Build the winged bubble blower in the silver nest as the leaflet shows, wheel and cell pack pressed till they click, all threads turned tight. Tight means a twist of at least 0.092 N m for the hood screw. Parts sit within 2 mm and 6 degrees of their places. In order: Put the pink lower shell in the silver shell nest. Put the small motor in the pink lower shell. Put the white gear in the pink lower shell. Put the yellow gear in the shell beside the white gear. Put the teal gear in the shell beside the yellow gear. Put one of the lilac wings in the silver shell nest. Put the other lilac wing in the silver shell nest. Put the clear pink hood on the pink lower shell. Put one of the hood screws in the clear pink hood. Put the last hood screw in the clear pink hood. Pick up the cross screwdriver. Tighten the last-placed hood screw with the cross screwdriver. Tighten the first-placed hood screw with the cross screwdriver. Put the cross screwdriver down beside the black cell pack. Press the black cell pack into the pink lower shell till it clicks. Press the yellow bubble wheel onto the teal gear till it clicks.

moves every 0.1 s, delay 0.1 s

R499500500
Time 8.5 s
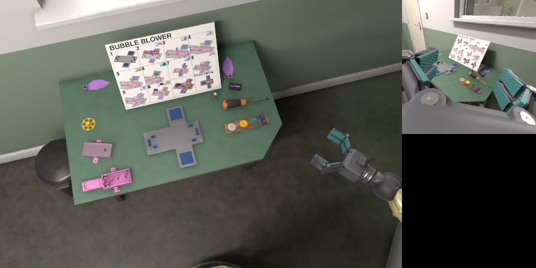C570 R593776339421506561561518577112e692766196

B502500505
B508500517
R499500501 B515500533
R497501503 B521501549
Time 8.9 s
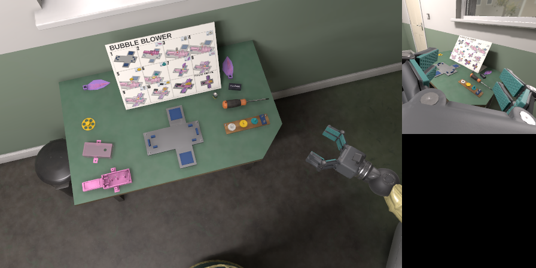C570 R585776346418506557557518580112e690766208

R496500502 B526501560
B530502565
B530502567
B529502564
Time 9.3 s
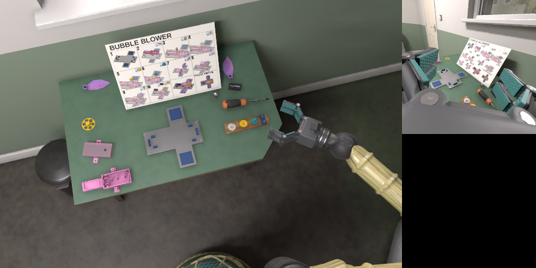C570 R548776368408506540540518590112e678766253

B525501554
B520501542
B513501528
hold
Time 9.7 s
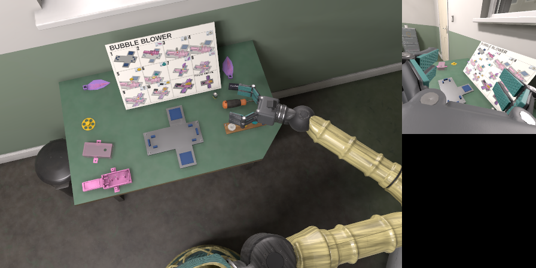C570 R520776379404506527528518594112e664765282

R503499498
hold
hold
hold
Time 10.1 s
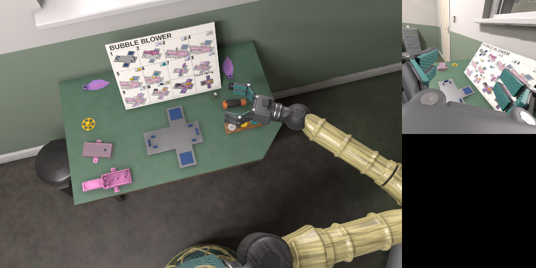C570 R520776379404506527528518594112e664766282

hold
hold
hold
hold
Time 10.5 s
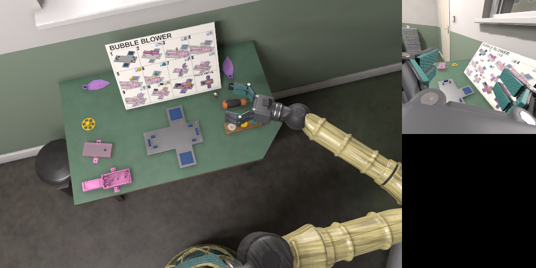C570 R520776378404506527528518594112e664766282

hold
R489503495500498500500
R475507489501497499472
R461512483502495498500
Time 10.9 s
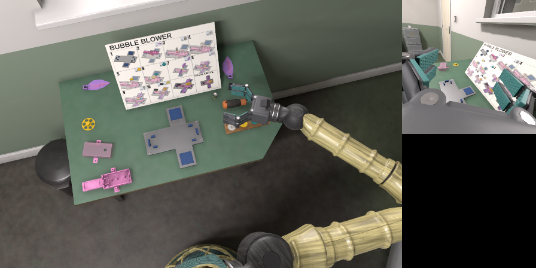C570 R515778376403507525526518595108e663766286

R452515479502494498500
R448517477502493498500
R447518477502493497500
R446519476502493497500
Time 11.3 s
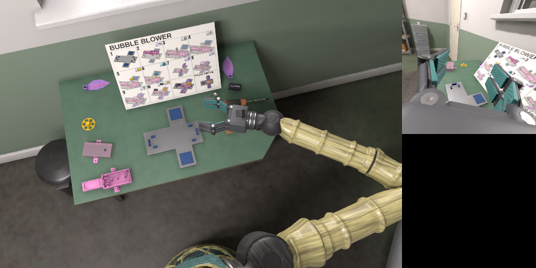C570 R494785367402509516517514598084e657766304

R445520476502493496500
R445520476501492494500
R449519477501493494500
R463514484502495495500
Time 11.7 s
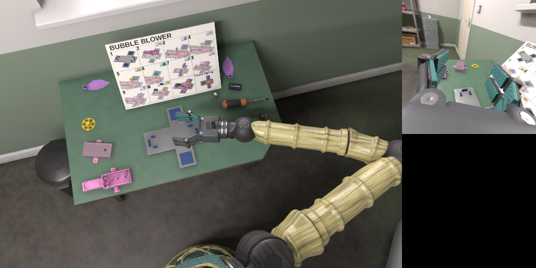C570 R471794357401516505507511599084e643762329

R478509490501497496500
R486507493500498497500
R487506494501498498500
R486506495501498498500
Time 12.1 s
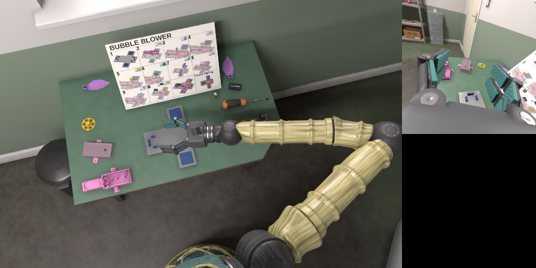C570 R463797354402520502504509599084e636758338

R485506495500498498500
R485506494500498498500
R483507492501498498500
R471512487502496495500e467491531
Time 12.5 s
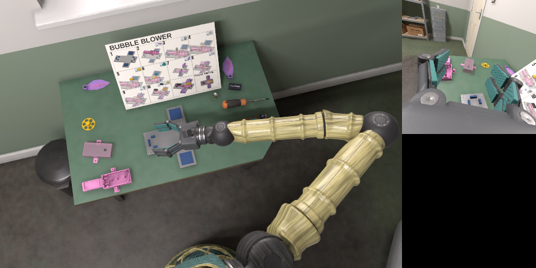C570 R457799352403524499501509600084e629756346

R457519481502494491500e448487544
R450522479503493488500e435482548
R450524478503493486500e428482545
R451523479504494485500e425480541
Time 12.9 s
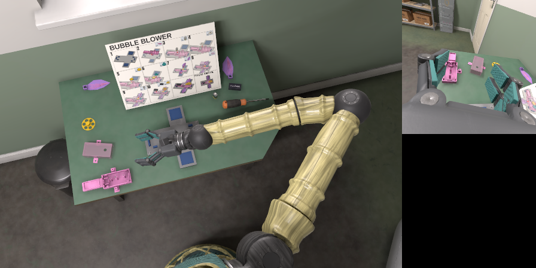C570 R437808343408539490492506600084e603749365

R453526479504494484500e424484535
R452523480505494483500e421491529
R451526478505493482500e421501525
R453525478505493483500e418501518
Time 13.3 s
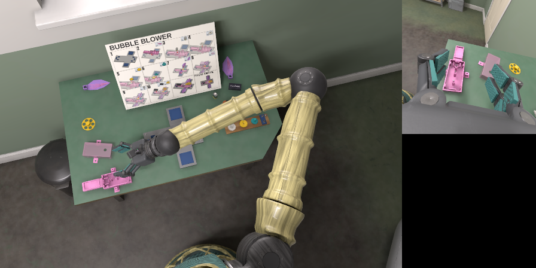C570 R416820334422561485483502598084e569746379

R457524480505494485500e422493512
R467522485504496489500e434486505
R479517491503498493500e453484501
R490512496502499496500e475493500
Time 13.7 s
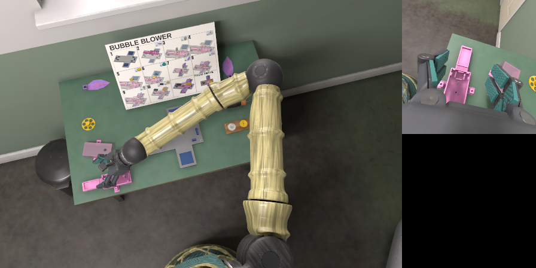C570 R402830328435575484476501597084e541741382

R497504499e492499500
Re499499500
hold
R500500500500500500484
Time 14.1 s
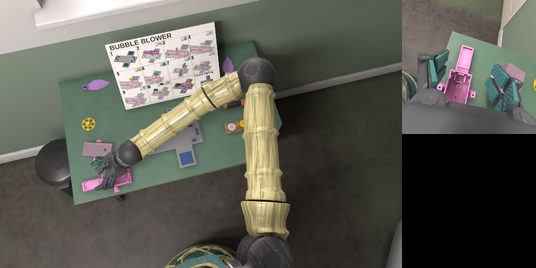C570 R401831327436575484476500597084e538740382

R500505498
R501511494500501500500
R501516493
R501518495
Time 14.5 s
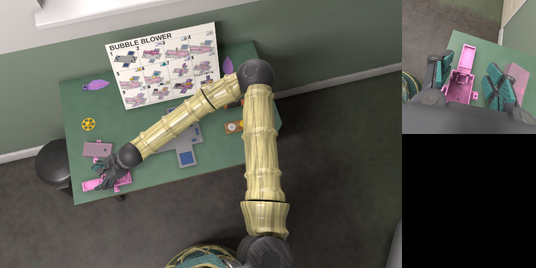C570 R401835326436576484476500597068e537745383

R500516498
R500512499
R500506499
R500503499
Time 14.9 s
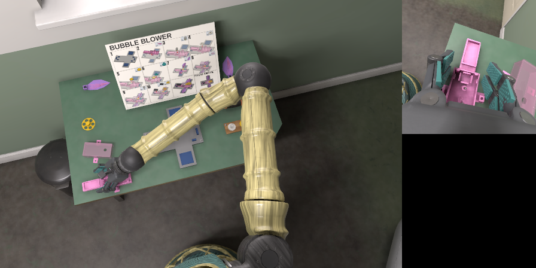C570 R401841325436575484476500597068e537749383

hold
R500500500500500500480
R500499500
hold
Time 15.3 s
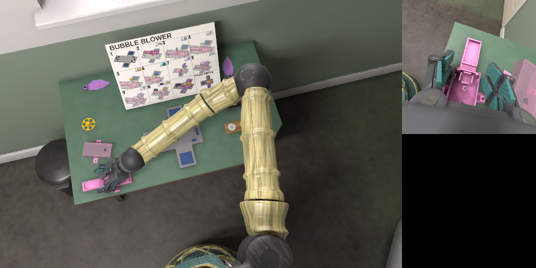C570 R401841325436575484476500597055e537749383

hold
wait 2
R500500499500500500504
hold
hold
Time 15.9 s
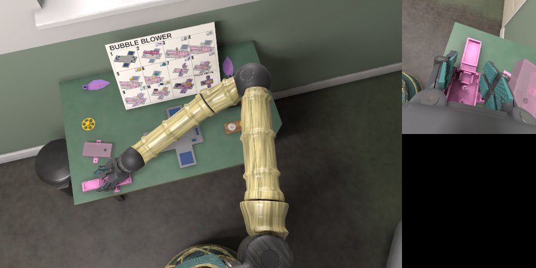C570 R401841325436575484476500597055e537749383

hold
hold
R500486501
R503474503e508478499
R515470510e523473498
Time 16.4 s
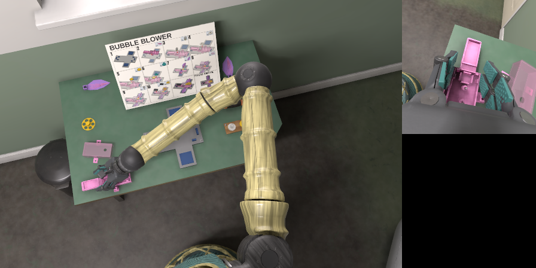C570 R402835326436575484477500597055e538745382

R528473520e539473496
R540480529e551475493
R547487535e559480490
R551493537e563488487
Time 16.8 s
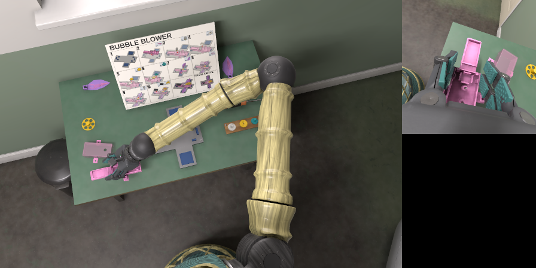C570 R417827337436575484477500597055e559735380

R552496538e564495484
R552499538e565504482
R553501538e565512479
R553504539e563518476
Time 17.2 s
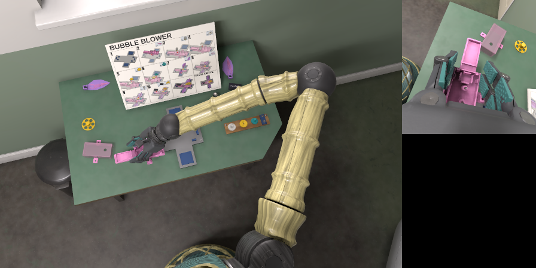C570 R440825353436575484476500597055e588736372

R552506538
R549509535
R543511531
R531514522
